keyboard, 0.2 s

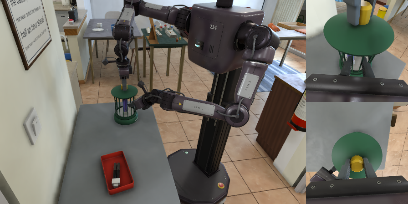R -141 536 959, 0 100 0, -22 0 98, 32. L -97 626 927, -65 56 51, 62 0 79, 25. Base. Camera 746, 1 55 84, 100 -3 0

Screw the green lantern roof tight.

R> e26 x10 L> x10
